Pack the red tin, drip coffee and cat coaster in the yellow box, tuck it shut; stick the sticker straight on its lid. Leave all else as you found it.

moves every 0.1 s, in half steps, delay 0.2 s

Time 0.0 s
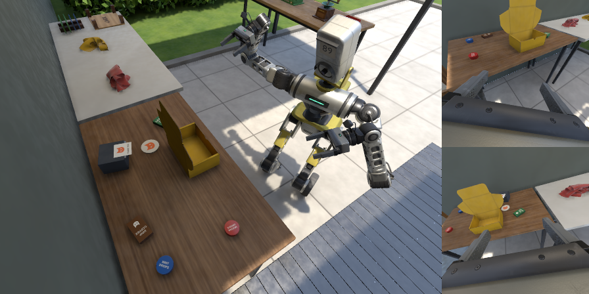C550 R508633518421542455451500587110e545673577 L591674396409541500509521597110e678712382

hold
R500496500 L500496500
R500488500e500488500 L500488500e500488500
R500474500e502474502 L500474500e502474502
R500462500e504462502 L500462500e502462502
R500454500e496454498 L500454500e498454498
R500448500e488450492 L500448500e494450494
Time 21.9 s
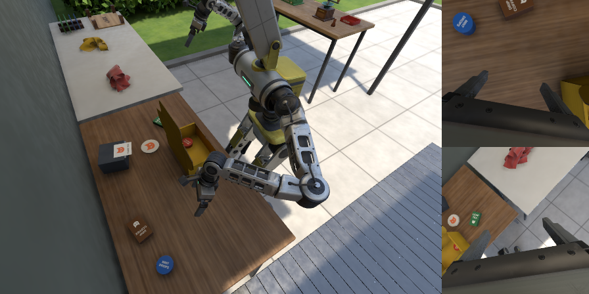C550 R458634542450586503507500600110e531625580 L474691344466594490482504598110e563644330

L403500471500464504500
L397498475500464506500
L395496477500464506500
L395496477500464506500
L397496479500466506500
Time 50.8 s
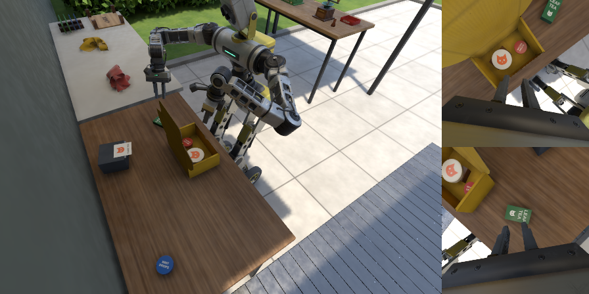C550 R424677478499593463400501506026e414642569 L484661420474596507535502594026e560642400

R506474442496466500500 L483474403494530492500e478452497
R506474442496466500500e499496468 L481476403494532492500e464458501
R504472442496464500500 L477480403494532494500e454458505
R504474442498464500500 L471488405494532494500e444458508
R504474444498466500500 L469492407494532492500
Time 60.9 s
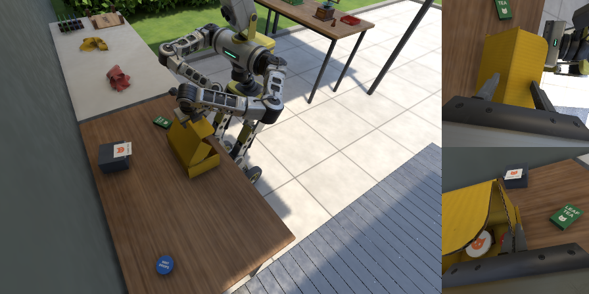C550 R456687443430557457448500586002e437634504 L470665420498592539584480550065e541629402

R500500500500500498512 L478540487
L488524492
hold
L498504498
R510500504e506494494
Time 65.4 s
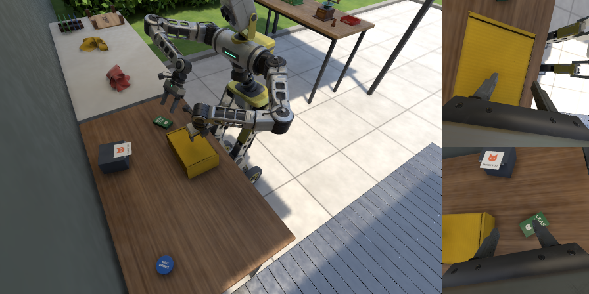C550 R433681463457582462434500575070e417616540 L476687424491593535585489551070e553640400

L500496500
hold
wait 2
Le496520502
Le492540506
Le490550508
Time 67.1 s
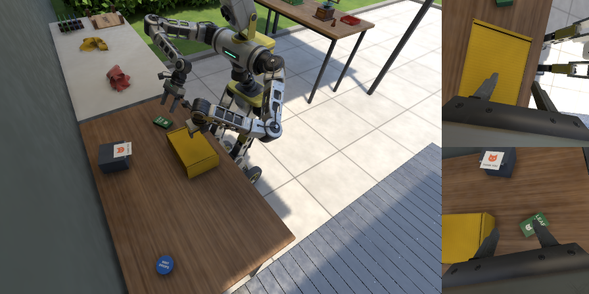C550 R433681463457582462434500575070e417616540 L476683424491593535585489551070e547659405

L456502487487504518500e490484496
L438500482485506524500e484486498
L429500480483506528500
L423500478481508531500
L423500478481508531500
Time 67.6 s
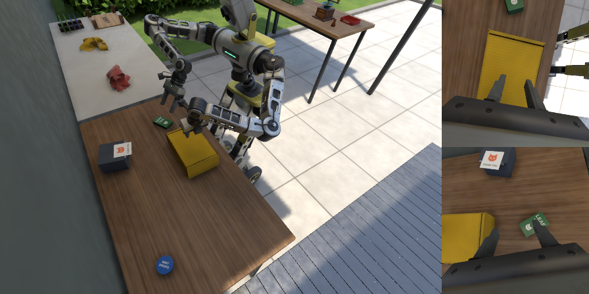C550 R433681463457582462434500575070e417616540 L466683421480594527587505549040e545657405

L425498478481506531500
L425498480481506531500
L425498478481506531500
L425500478483508530500
L427502478483508530500
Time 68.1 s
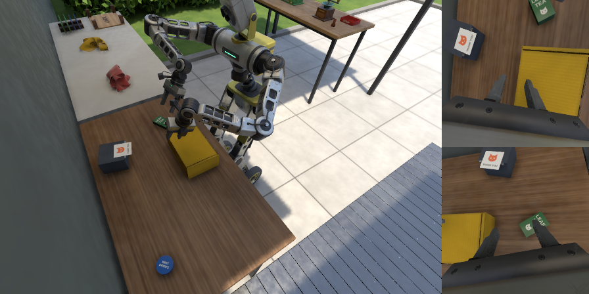C550 R433681463457582462434500575070e417616540 L445683415455588514584537539040e539658407

L429504480481506531500
L433510480481506531500
L437516480481506531500
L441520480481506531500
L445524480483506532500
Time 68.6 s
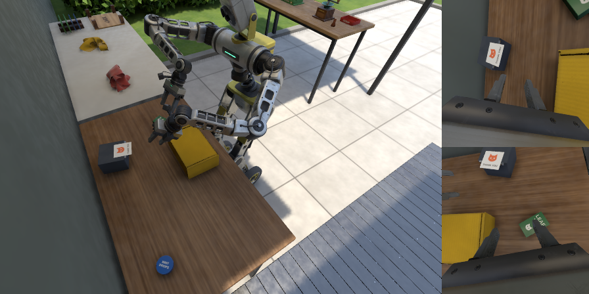C550 R433681463457582462434500575070e417616540 L426684410433574504572564525040e533661410

L448528483483508532500
L452532483481508529500
L458532485483506526500
L468528487487504522500
L484516494
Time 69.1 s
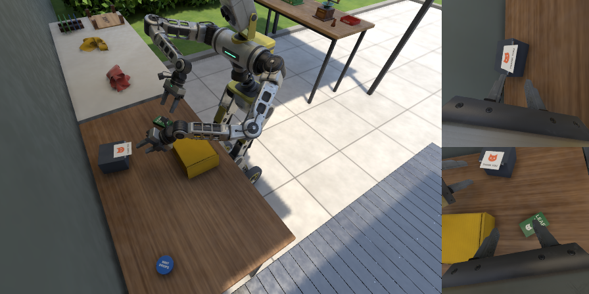C550 R433681463457582462434500575070e417616540 L412691405415553499553584509040e530668415

L496506498498500504500
hold
L500500500
L498500500
L484500504
L470500509
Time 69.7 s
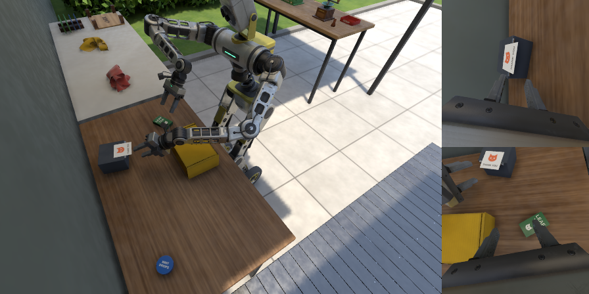C550 R433681463457582462434500575070e417616540 L409694404411546498546589504040e529671417

L464500509
L464502505
L466502501
L470504501
L482502499
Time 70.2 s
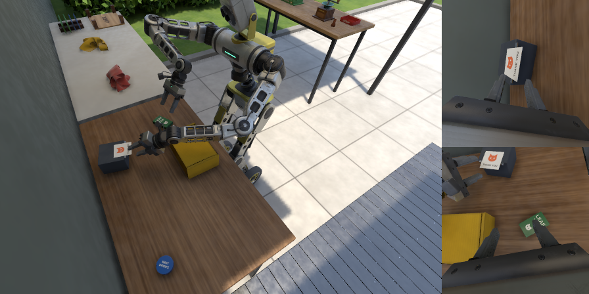C550 R433681463457582462434500575070e417616540 L402694405411546498546589504040e521669420

hold
hold
hold
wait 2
L498500498
L496500496502500502460
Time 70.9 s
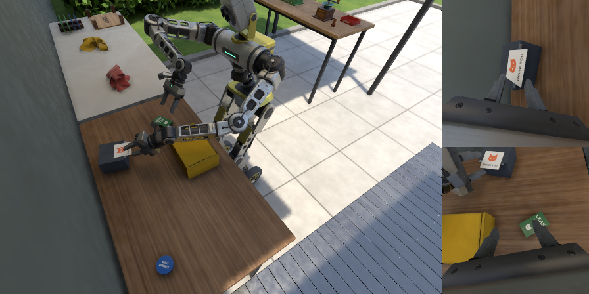C550 R433681463457582462434500575070e417616540 L398694405411546498546589504040e517667423

hold
hold
hold
L500500500498500500500
L498500500490500498500
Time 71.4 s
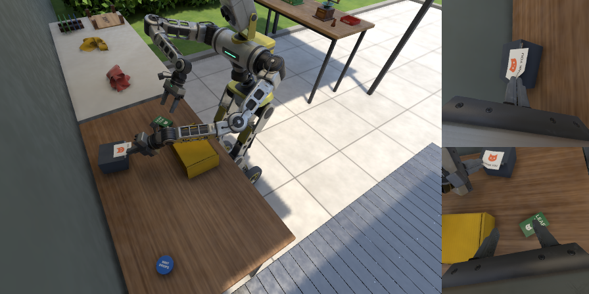C550 R433681463457582462434500575070e417616540 L397694405411546498546589505000e516667423

L498498502480500495500
L498496502474500493500
L498496502472500491500
L498494502470500491500
L498494502470500493500
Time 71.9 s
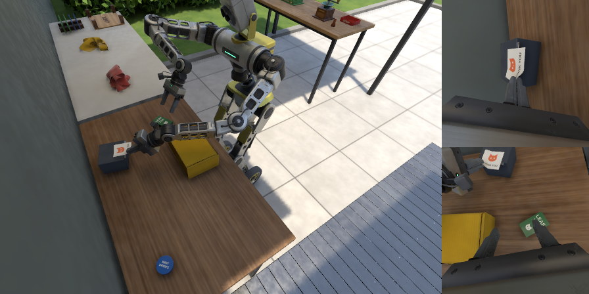C550 R433681463457582462434500575070e417616540 L397694405413549491549587492000e516666423

L498490502478500495500
L498486500486500496500
L498476500
L500466498
L500452500
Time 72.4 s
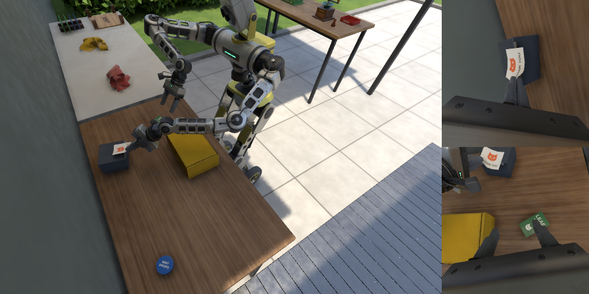C550 R433681463457582462434500575070e417616540 L397690406416551481554580475000e515664422

L500442500
L500442500e496482494
L500452500
L500472502
hold
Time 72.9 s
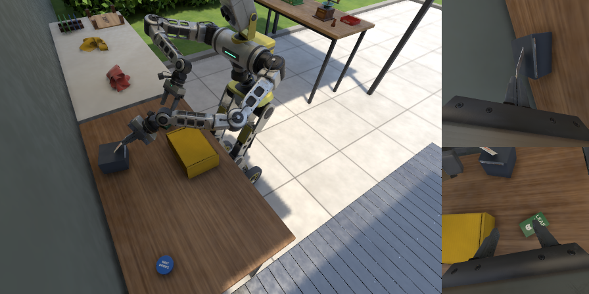C550 R433681463457582462434500575070e417616540 L397678405416551481554580475000e515660420

hold
hold
hold
L524498501504496498500
L554496504512492496500
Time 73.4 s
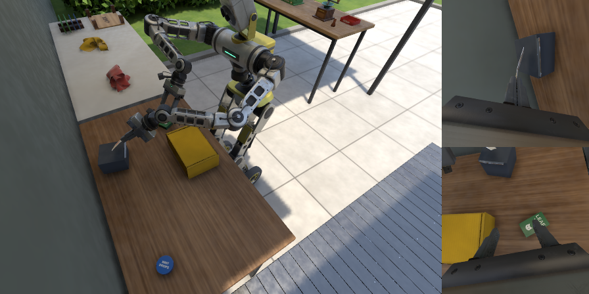C550 R433681463457582462434500575070e417616540 L397676406416551481554580475000e515658420

L584492506520488495500
L602492509524484493500
L612492509526484493500
L616492509528484493500
L616492509528484491500
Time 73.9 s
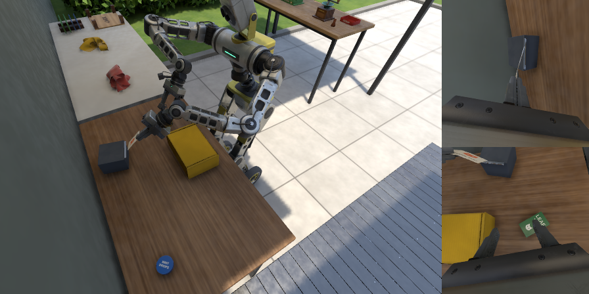C550 R433681463457582462434500575070e417616540 L416674407420557481559580493000e527662413

L616492511528484491500
L614496511526484493500
L614502511526484493500
L614512511524486493500
L610518511520488493500e600494501
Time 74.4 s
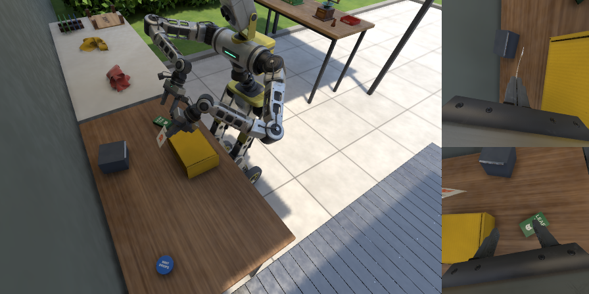C550 R433681463457582462434500575070e417616540 L447672410427566485563575521000e550663406

L588520508516490494500
L562518506512494496500
L532510503
L512504502502500498500
hold
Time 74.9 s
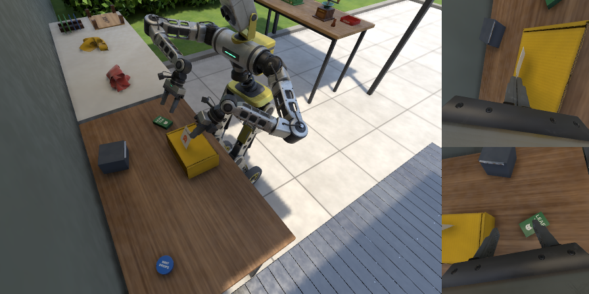C550 R433681463457582462434500575070e417616540 L469677412431571489564568537000e574661406

hold
L498516498
L498532498
L500538500502500498500
L504532502504500496500
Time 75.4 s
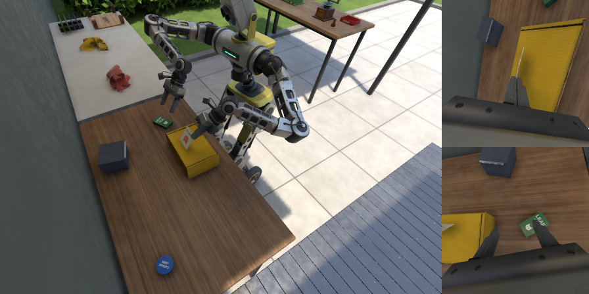C550 R433681463457582462434500575070e417616540 L470679412431572489564567537000e575661407

L510528506506500492500
L516528508508500488500
L516528508508500484500
L512530506509500482500
L506530504508500484500
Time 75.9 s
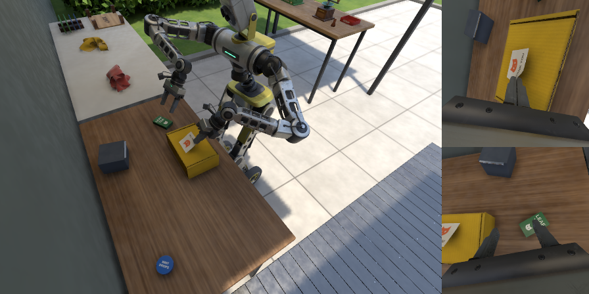C550 R433681463457582462434500575070e417616540 L472687413436577493569560541000e576663408

L502528502508500486500
L500516500
L500506500502500498513
hold
L500502500
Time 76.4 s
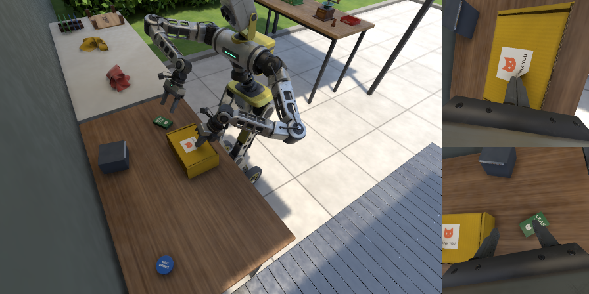C550 R433681463457582462434500575070e417616540 L473693414445583498574550544000e573664408

hold
hold
hold
hold
hold
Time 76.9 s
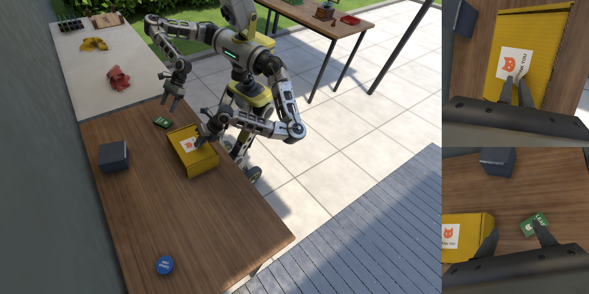C550 R433681463457582462434500575070e417616540 L473693414445584498575550544013e573664408

L512482500
L520466501500500498531
L514468500500498486500
L500482500503496472500
L486496502503496466500
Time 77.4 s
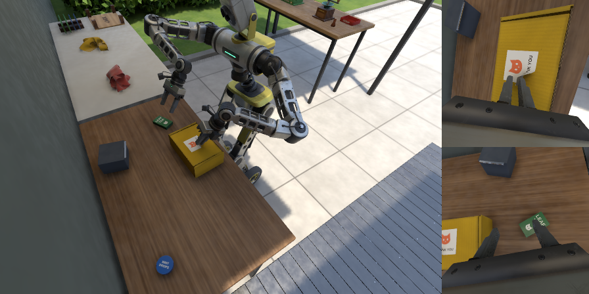C550 R433681463457582462434500575070e417616540 L476689414446584498575549544027e575662407

L480502501503496464500
L480504501501494464500
L480504501501494464500
L480504501501496464500e418476502
L480508501503496466500e428468502
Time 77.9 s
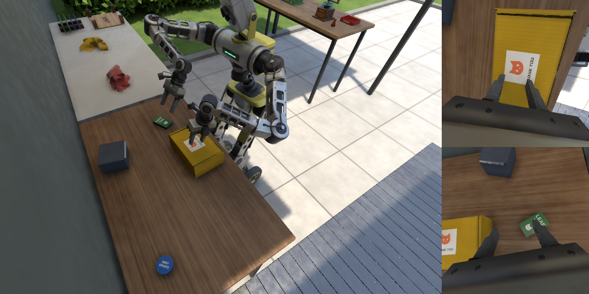C550 R433681463457582462434500575070e417616540 L472688414475597498584523549044e554661405

L486520502501496476500e454472501
L492534500500498486500e480486501
L498536500e498496500
L500530500e504504500
L500518500e504510502
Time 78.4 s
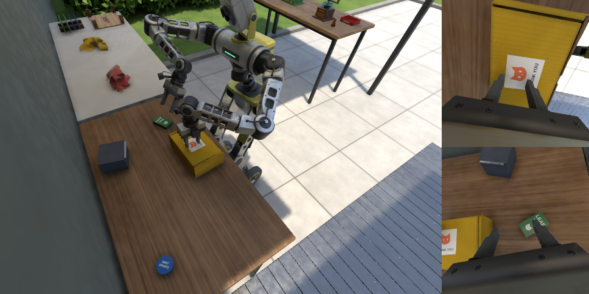C550 R433681463457582462434500575070e417616540 L468693414498600499586502551044e539655405

L500504500e500506502
L500492500e498494498
L496478504e494476494
L483478528e478476499
L471492549e464490509
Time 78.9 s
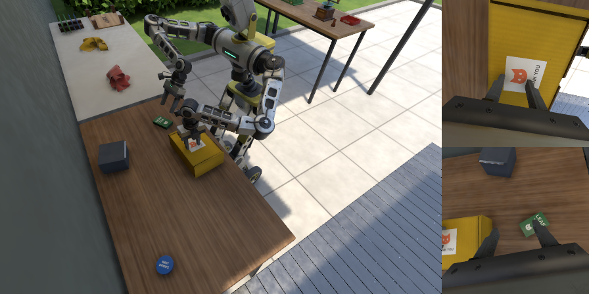C550 R433682463457582462434500575070e417616540 L468695414498600499586502551044e539655405

L477514539
L492526516
L500522502
L500506500
L500492500
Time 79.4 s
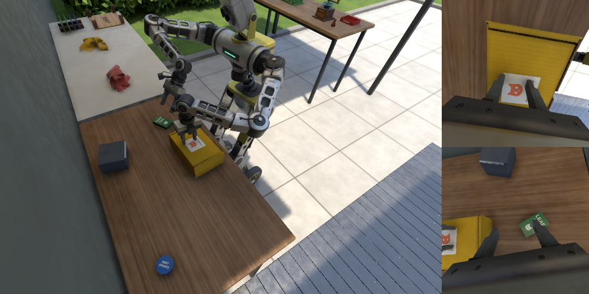C550 R433681463457582462434500575070e417616540 L464696422498600499586503551044e534653407

L504478502
L522480513
L539494521e528492489
L532516517e526490489
L512526506
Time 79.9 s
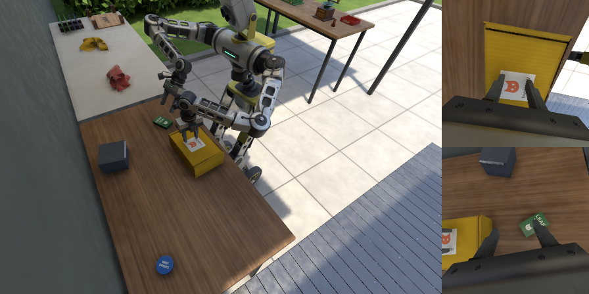C550 R433681463457582462434500575070e417616540 L467693423498600499586503551044e535652406

L502520502
L500504500
L500490500
L502478496
L517480472
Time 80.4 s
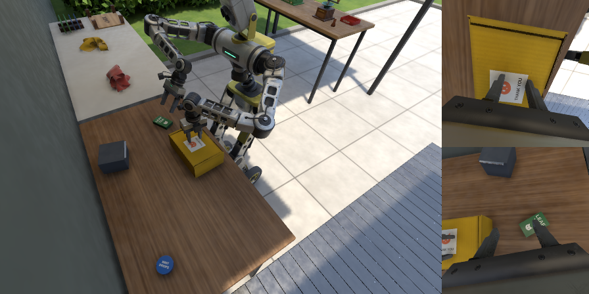C550 R433681463457582462434500575070e417616540 L470695425498600499586503551044e539651404

L529494451
L523514461
L508526484
L502520498
L500508500
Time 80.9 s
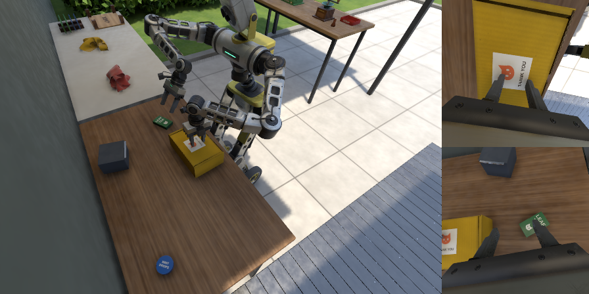C550 R433681463457582462434500575070e417616540 L474695418497600499586503551044e545650403

hold
hold
L502482500
L506460496502498500540
L522444485506490504540
L543444471512482508540
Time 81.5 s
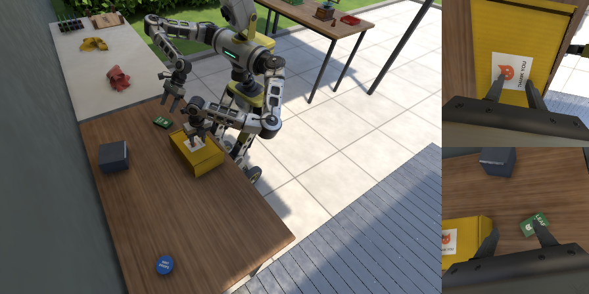C550 R433681463457582462434500575070e417616540 L474693418497600499586503551046e545650403

L555450460516476512526
L561456458516474514500
L563460456518474515500
L561460456518474513500
L561458456518474513500
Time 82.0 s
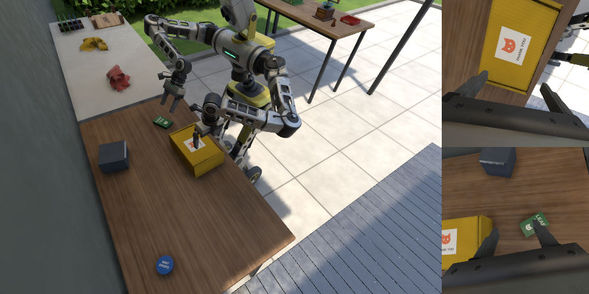C550 R433681463457582462434500575070e417616540 L487680409487599509574504567110e561645400

L559460458516474512500
L549468463514480510500
L533478475510486508500
L516488486
hold
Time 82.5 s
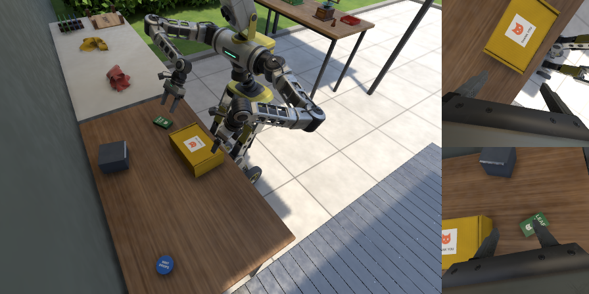C550 R433681463457582462434500575070e417616540 L502670398473594519558500581110e582640403

hold
hold
hold
L500500500500498500500
hold
hold
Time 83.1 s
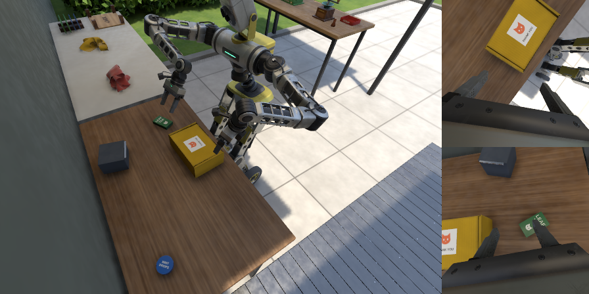C550 R433681463457582462434500575070e417616540 L503669397472594519557500582110e585640404

hold
hold
hold
hold
hold
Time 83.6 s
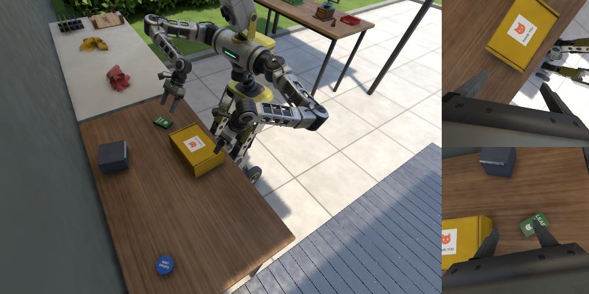C550 R433681463457582462434500575070e417616540 L503669397471594519556500583110e585640404

hold
hold
hold
hold
hold
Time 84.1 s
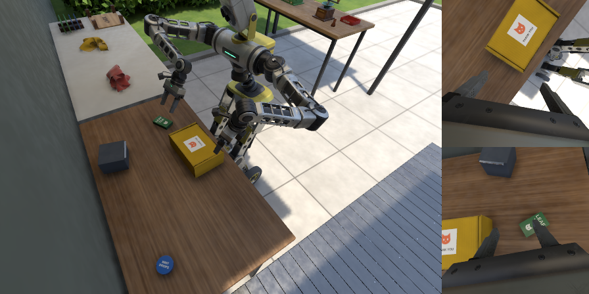C550 R433681463457582462434500575070e417616540 L503669397471594519556500583110e585640404

done
